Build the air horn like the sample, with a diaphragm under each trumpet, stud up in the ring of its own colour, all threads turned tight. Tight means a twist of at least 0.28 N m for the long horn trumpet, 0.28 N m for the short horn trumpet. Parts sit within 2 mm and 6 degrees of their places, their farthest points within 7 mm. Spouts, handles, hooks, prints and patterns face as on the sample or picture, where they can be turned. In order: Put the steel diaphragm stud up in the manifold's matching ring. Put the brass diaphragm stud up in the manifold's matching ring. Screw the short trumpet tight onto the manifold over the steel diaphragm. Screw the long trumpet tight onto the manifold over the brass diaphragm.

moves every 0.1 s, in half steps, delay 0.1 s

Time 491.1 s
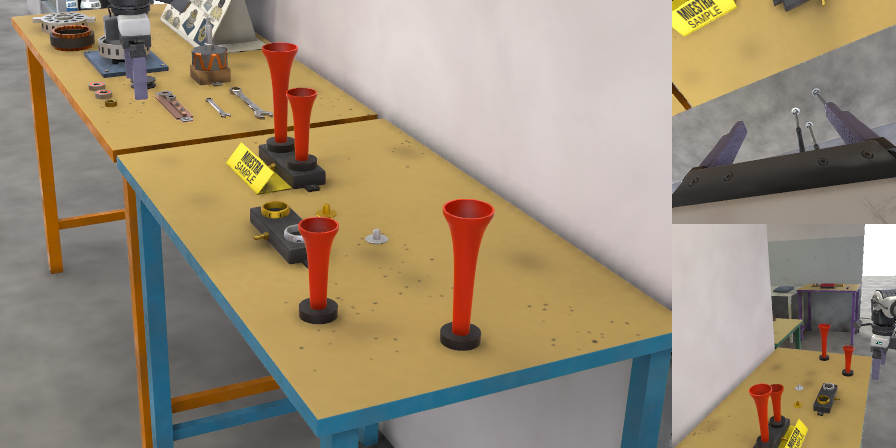C524 R414645702500600503529502404110e336601745

hold
B500499500
B499495501
B497490503
B495486504
B494481505
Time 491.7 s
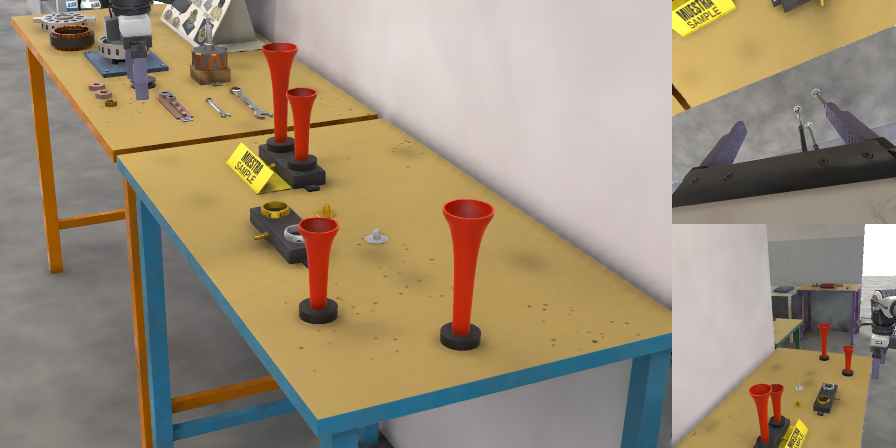C524 R415645701500600502529502404110e337601742

B493477506
B492472507
B490469508
B489466509
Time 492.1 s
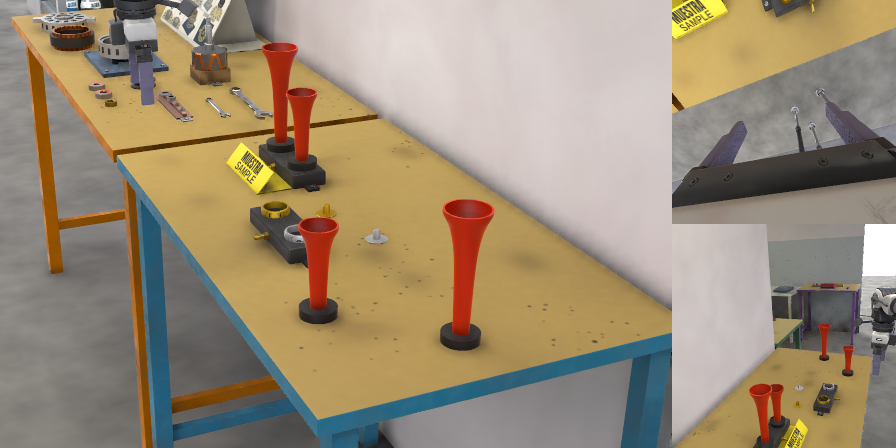C524 R419645693500600502531502405110e340601732

B489463510
B489461510
B488459511
B487457511
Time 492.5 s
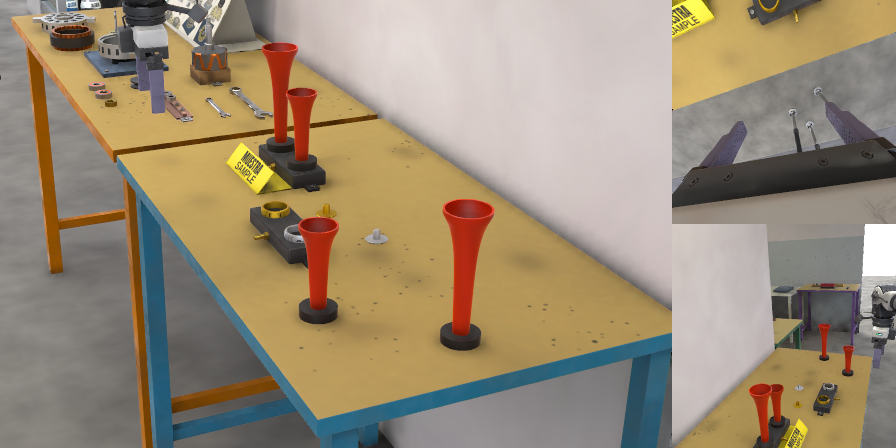C524 R425645682500600503534502406110e346601718

B487456512
B487457512
B487457511
B487457511
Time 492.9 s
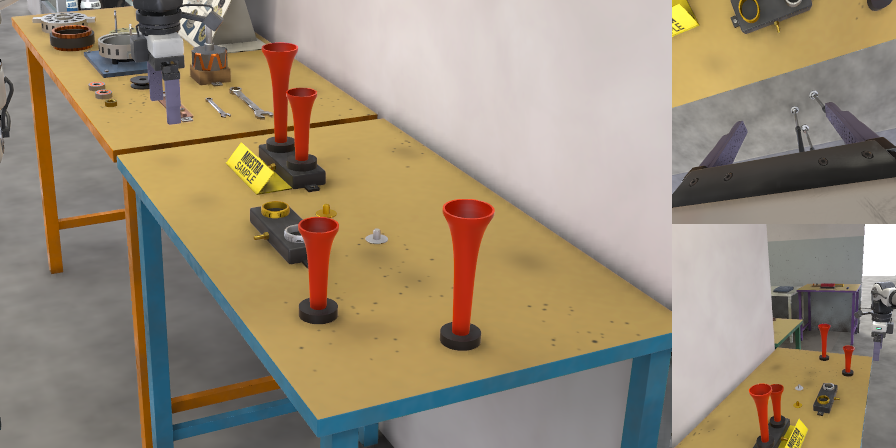C524 R432645669500600503537502407110e352601703

B487458511
B488461510
B489463510
B490466509
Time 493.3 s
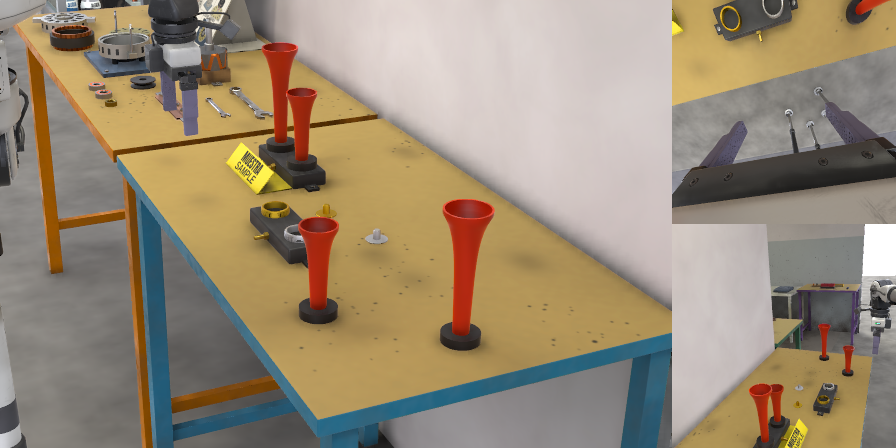C524 R440645656500600503540502408110e358601688

B491469508
B492473507
B493476506
B494481505
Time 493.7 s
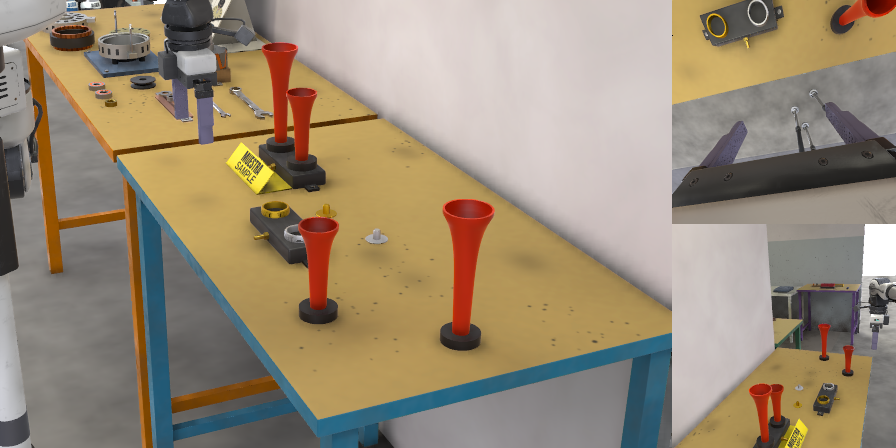C524 R446645648500600503542502409110e363601679

B495485504
B496490503
B498495502
hold
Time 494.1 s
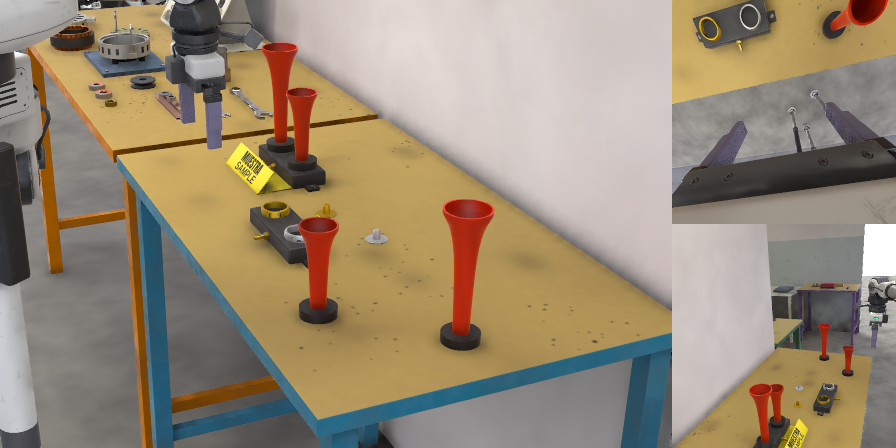C524 R448645644500600503543502410110e365601675

hold
hold
hold
R511508506
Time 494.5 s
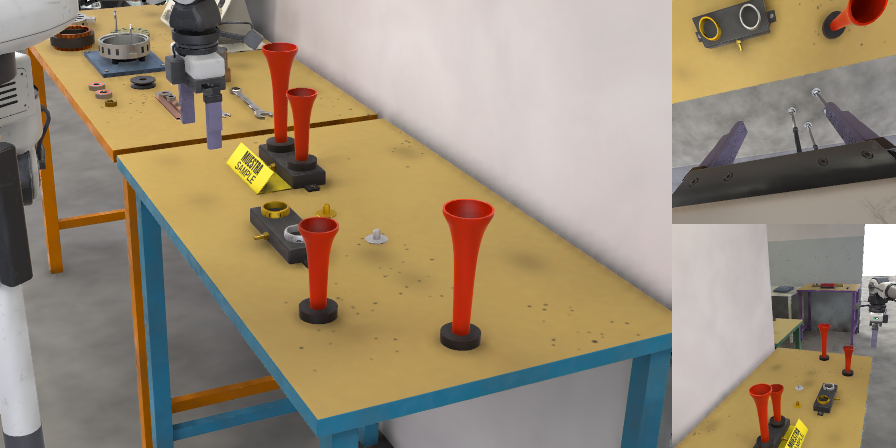C524 R448645644500600503543502410110e364601675

R523518515500500498500
R546536526504498493500
R566548536509496488483e535522518
R578558545512494484500e547552530
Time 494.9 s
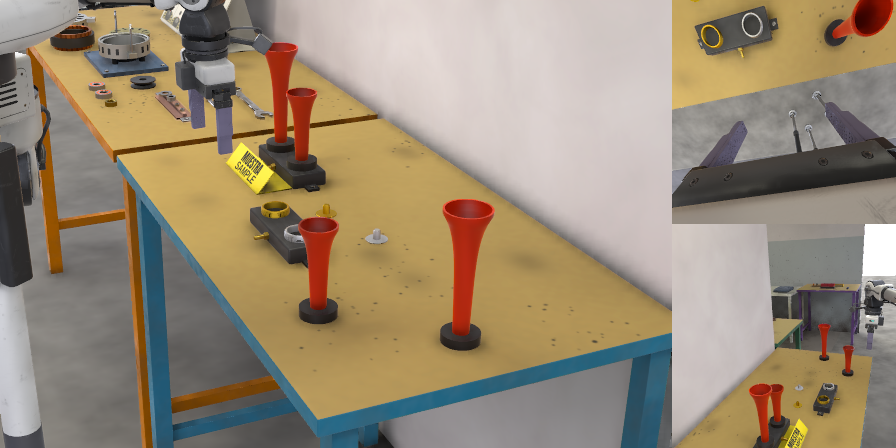C524 R455650648503600505544503410110e370604677

R583562550512494480468e545560530
R585562551513494478500e539548520
R585560551513494478460
R587560551513494478464
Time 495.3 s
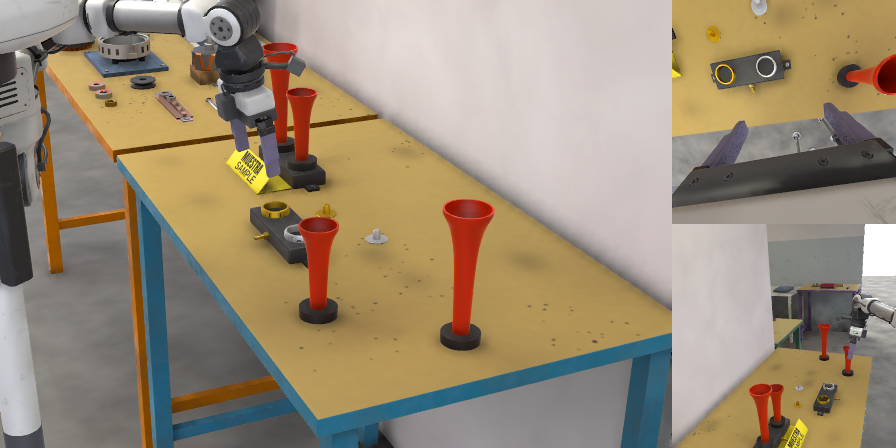C524 R473663659517598513548504413091e379614682

R587562553511494476463
R585562551511494476500
R585560551513494476487
R585560551513494476500
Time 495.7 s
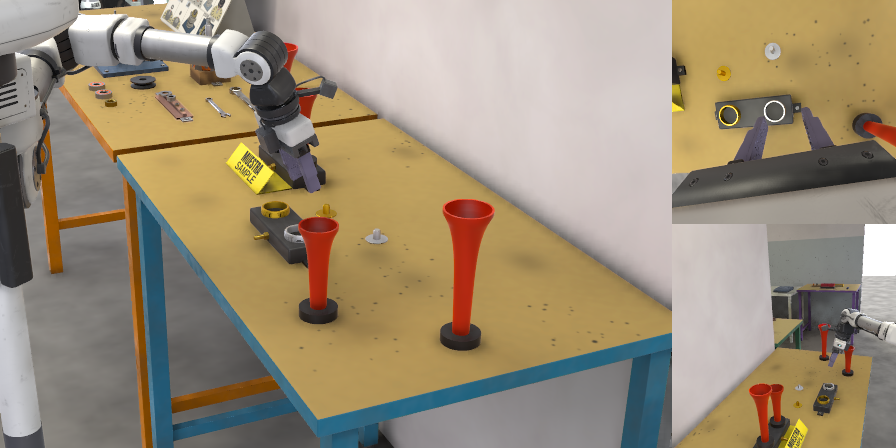C524 R493678671533591524553503415042e388622684

R585560551511494476500
R580558548510496480500
R570554544508496483500
R551542531504498489500
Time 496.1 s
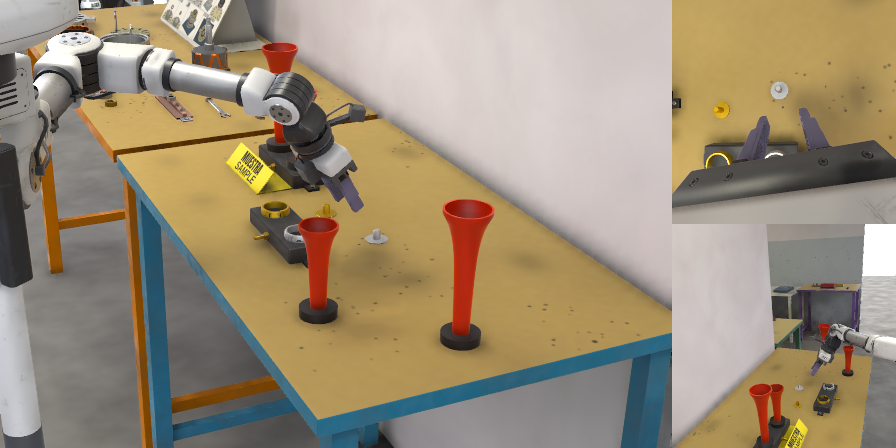C524 R510690681545584531556501417042e397633685

R531528519
R515512507
R503504503
hold
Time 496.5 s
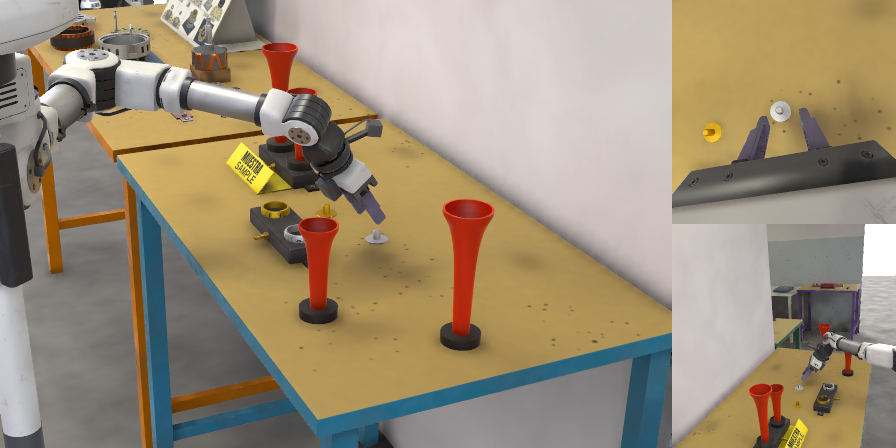C524 R515694684546583532556500417042e399636685

R500500500
R502502500500500500495
R503512507
R503524515500500500486
R508534520
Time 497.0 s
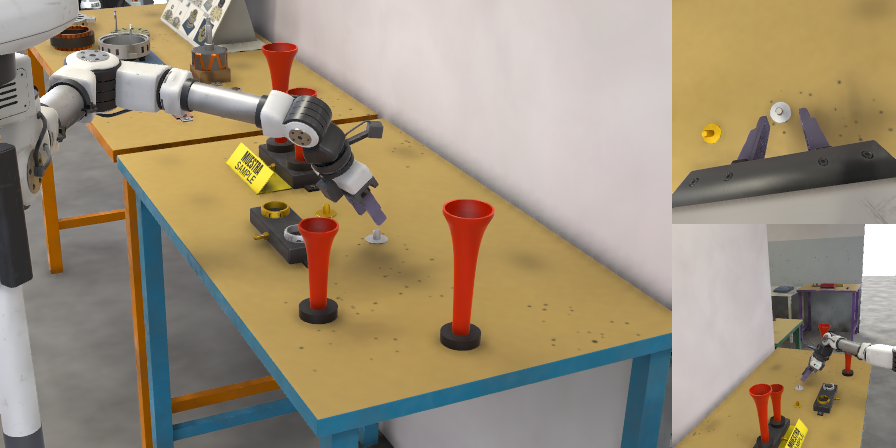C524 R515696685546583532556500417042e400637685

R514540521500500500482
R515536517
R512528511
R505514505
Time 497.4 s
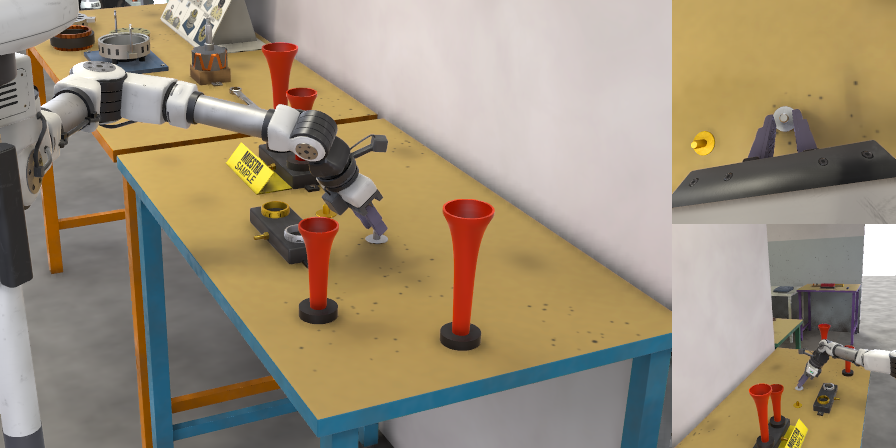C524 R518703689546583532556500417024e402642684

R502504502
hold
hold
R500500500500500498485
hold
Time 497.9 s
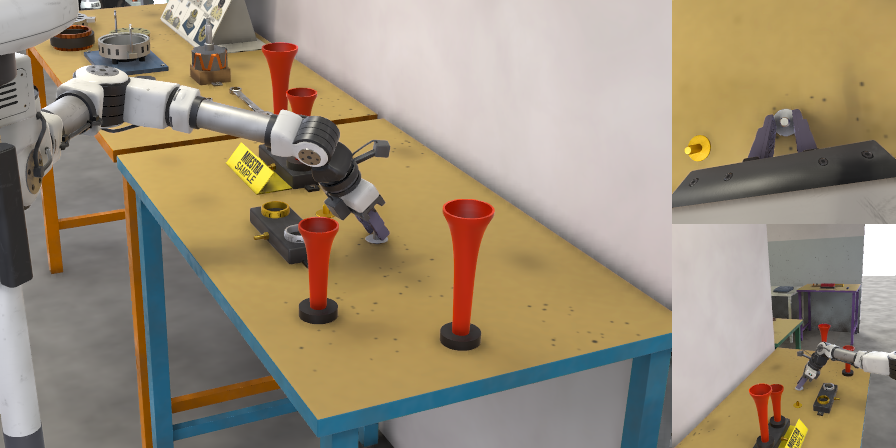C524 R518705689547583532556500417024e402642684

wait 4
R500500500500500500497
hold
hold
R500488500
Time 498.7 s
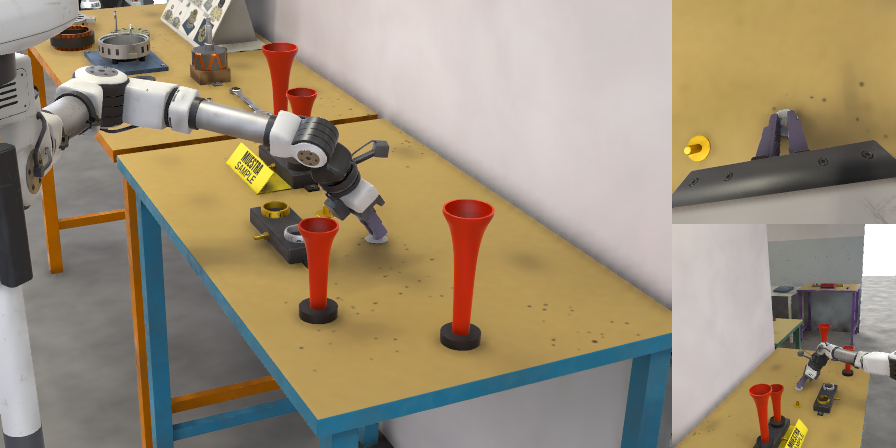C524 R518705689547582532556500417011e402642684

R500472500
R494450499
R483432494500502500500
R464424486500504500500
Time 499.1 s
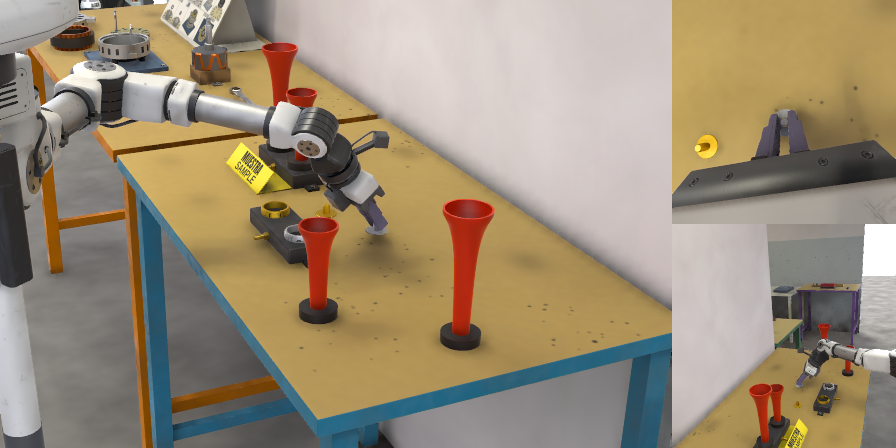C524 R517697689547582532556500417012e400637685

R445430480500504502500
R427446476500504502500
R416462472500506500500
R410476471500506500500
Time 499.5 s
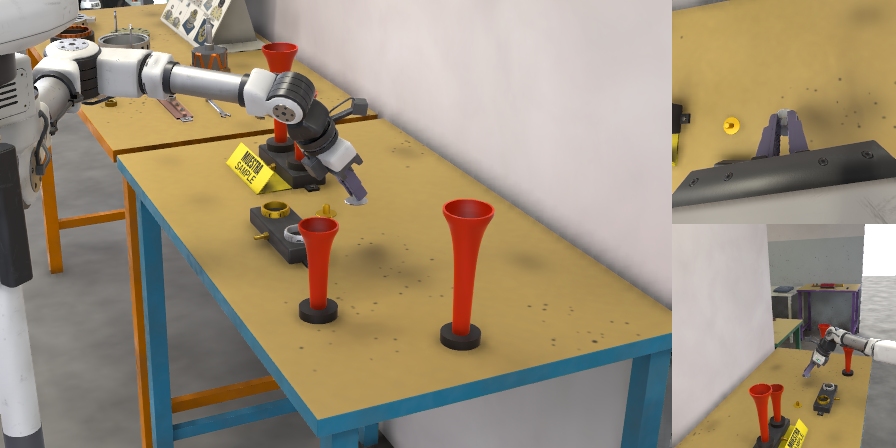C524 R504683684548582530553500416011e385630685

R408486470500504500500
R409500468500504500500
R411514469500504500500
R418528472498504502500
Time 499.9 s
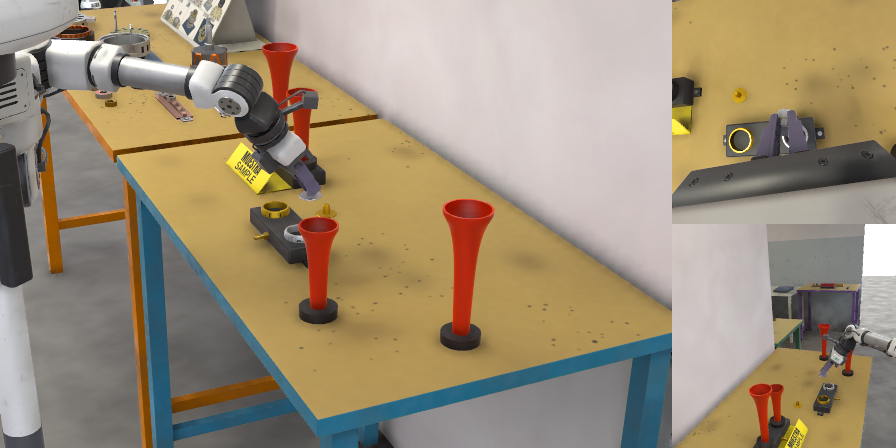C524 R484681678549582529550501414011e366629683

R432536475498504502500e432512484
R453530482e456508487
R471520490
R489510496500500500500
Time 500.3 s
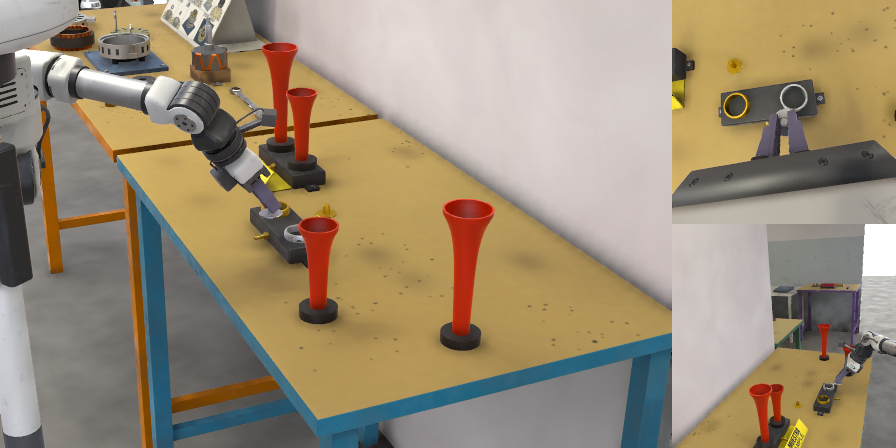C524 R471688673549582527549500413011e355631680

R497504497
hold
hold
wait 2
R510500502
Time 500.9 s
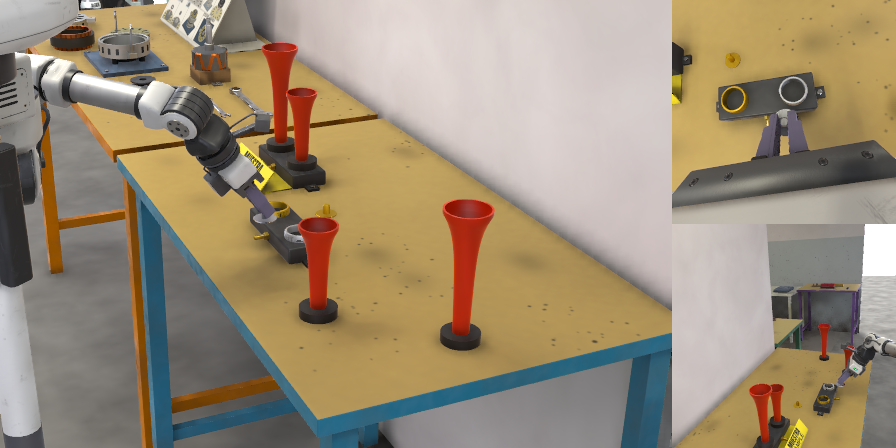C524 R471688673550582527548500413011e354632680

R523502505
R540504506
R552506507
R554510507
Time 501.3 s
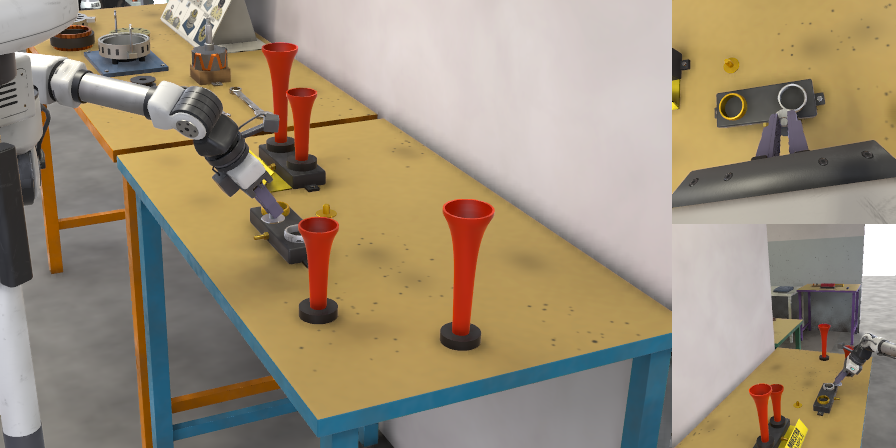C524 R478689674549583527549500413011e363633683

R546516506
R526520503
R510524502
R502522500
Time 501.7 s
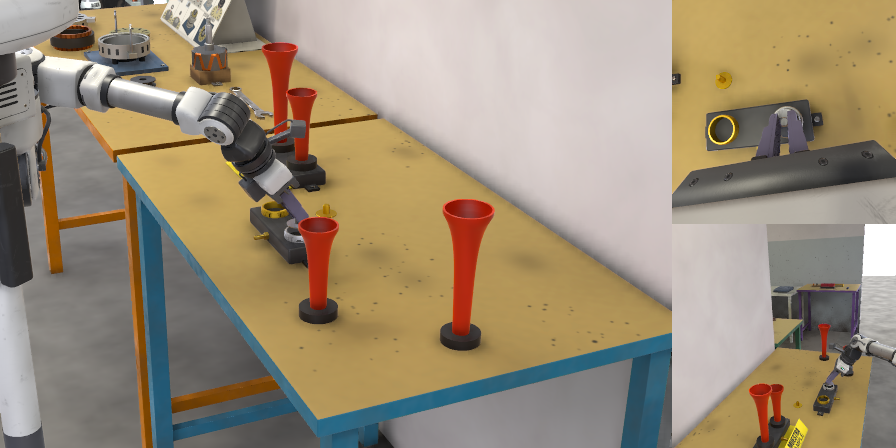C524 R485693675549583527548500413011e369636684

R500518500
R500516500
R498514500
R500508500
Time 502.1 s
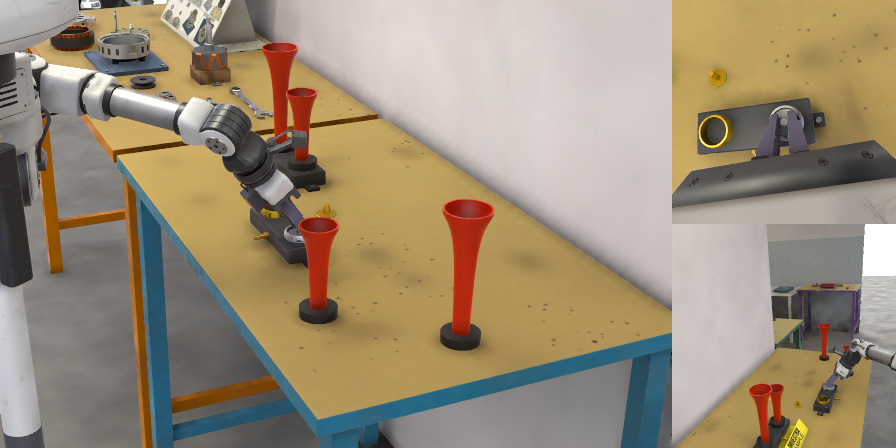C524 R485697675550582527548500413011e370638684

hold
R500502500
hold
R500502500500500500504
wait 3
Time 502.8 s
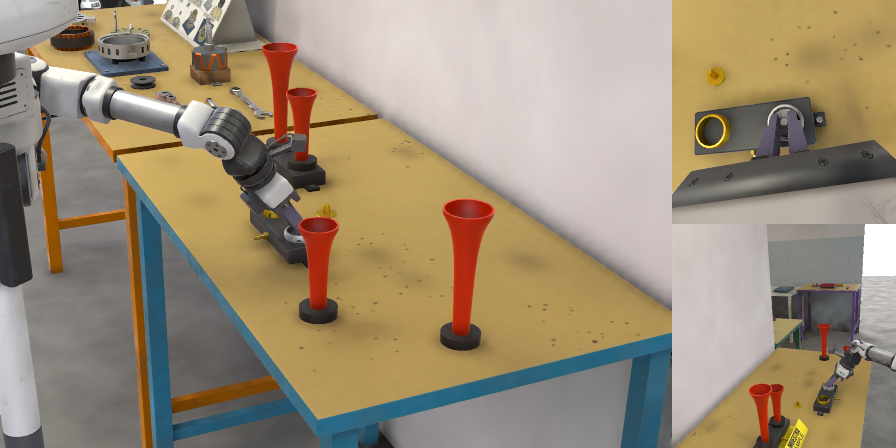C524 R485697675550582528548500413014e370638684

hold
hold
R500486500
R500472500
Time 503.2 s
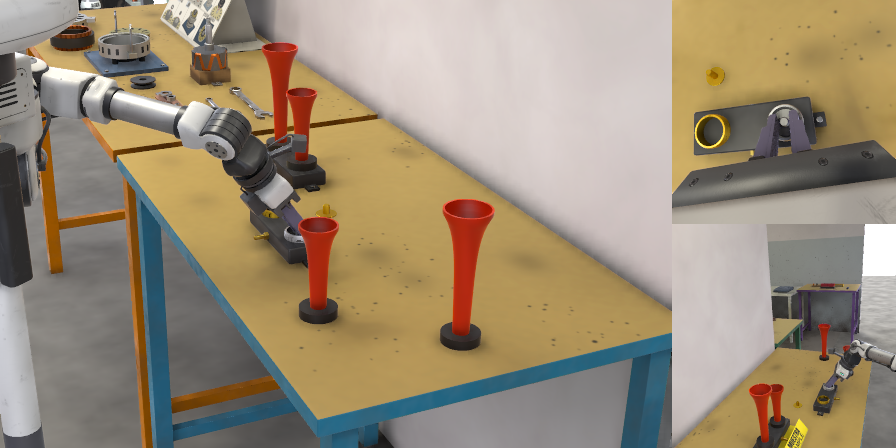C524 R485696675550582528548500413015e370638684

R500462502
R499460506500500500503
R500462529500496500500
R503468554500490500513
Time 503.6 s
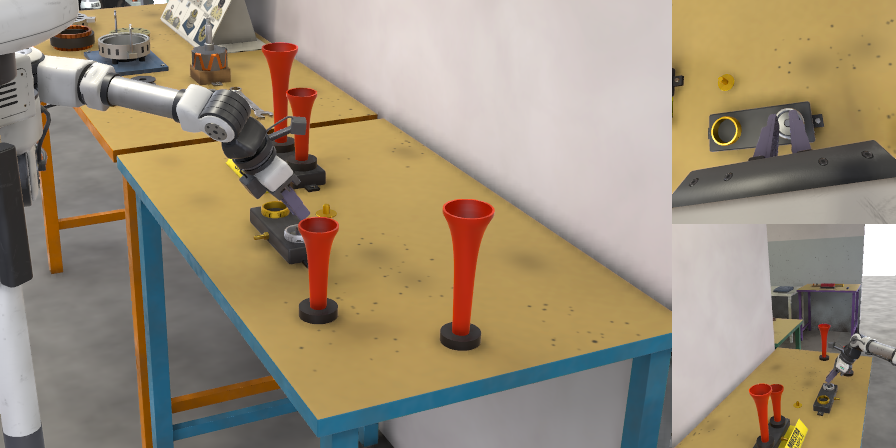C524 R485688678549582528549500413015e369633684

R506474579500482502500e506478499
R506478597500476502523e512482501
R511492604500474500500e520494502
R515510601500474498500
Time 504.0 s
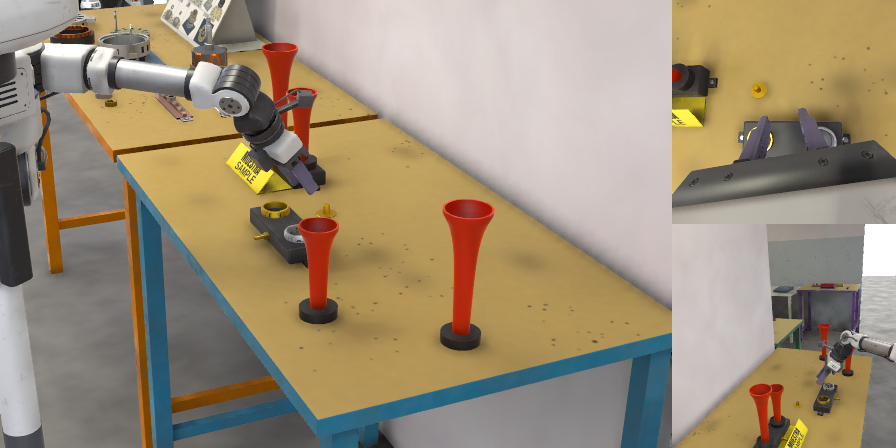C524 R486684697544583535563500422040e371630684

R519536584502476498500
R522554562502480498500
R517552536502486498500
R511536517500494500503
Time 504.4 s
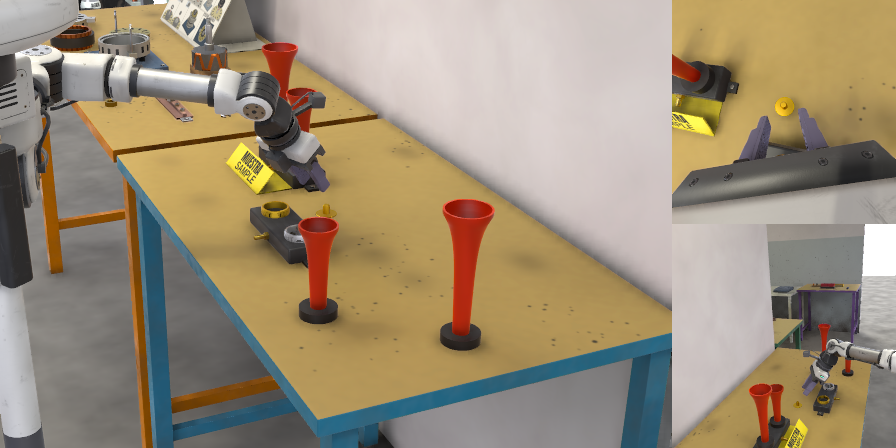C524 R491694712538582542574500432040e378636685

R505516505500498500500
R502504500
hold
hold
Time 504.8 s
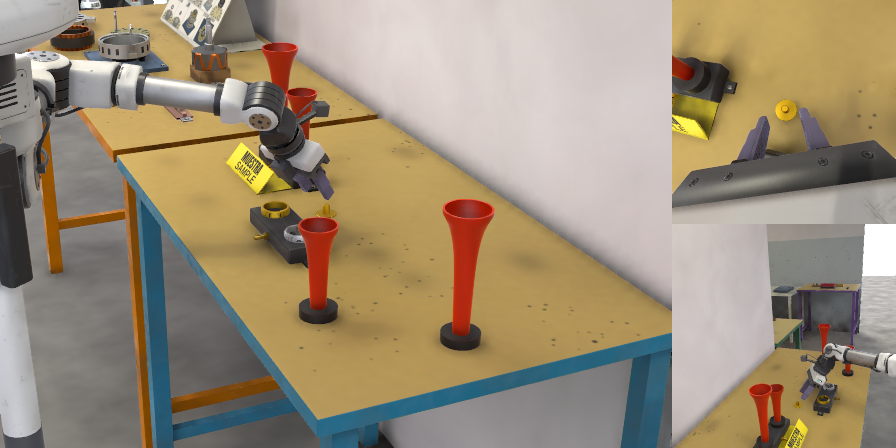C524 R491695712538582542574500433043e379637686

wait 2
R505512505500500500494
R510524510500500500486
R513534515
R517538518500500500481
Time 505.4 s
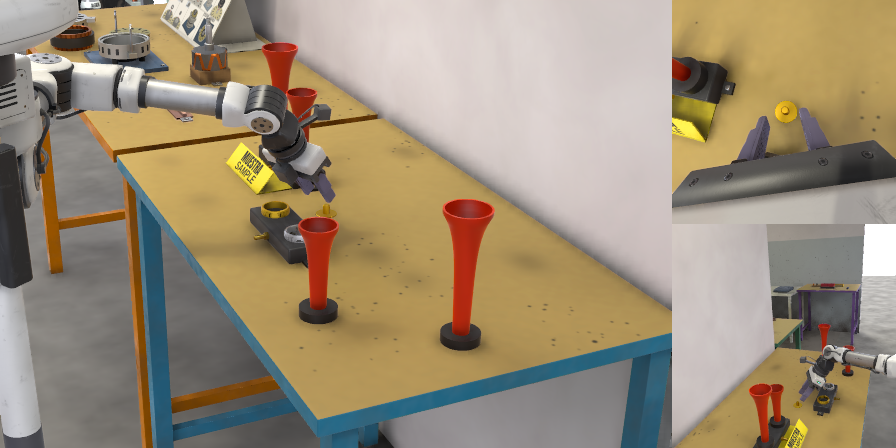C524 R493700714538582542574500433035e381639686

R515534515
R510524512
R505512505
hold
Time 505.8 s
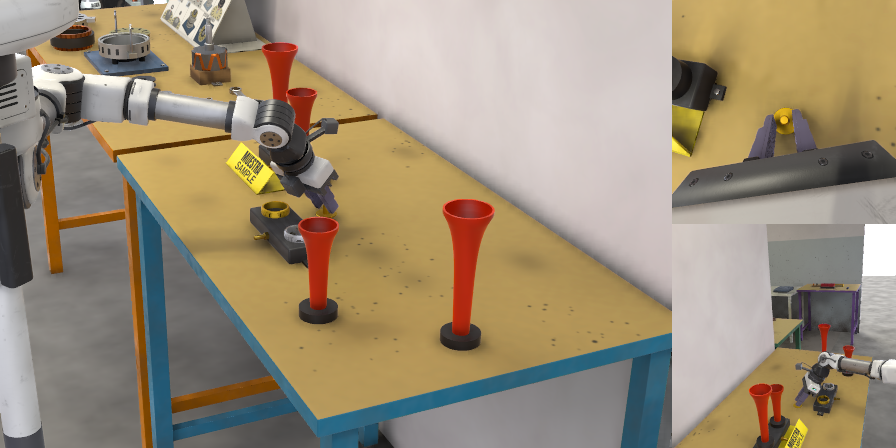C524 R495705717538582542574500433024e384643686

R500500500
hold
hold
hold
R500500500500500500485
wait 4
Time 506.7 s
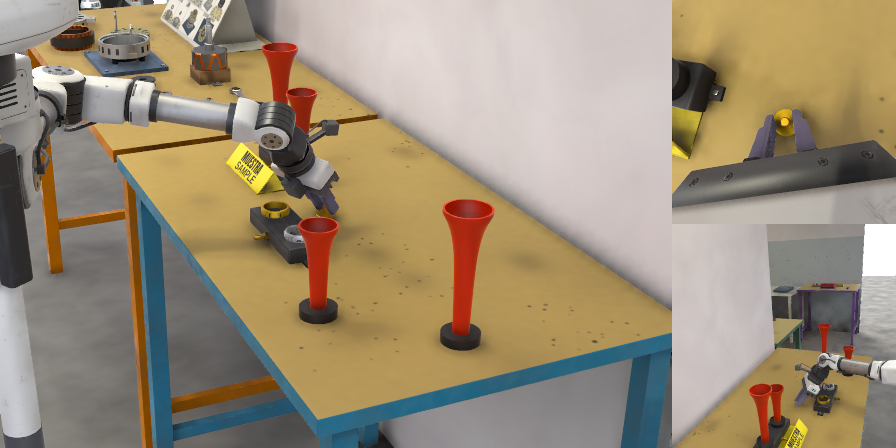C524 R495705717538582542574500433018e384643686

hold
hold
hold
R500486500
R500470500
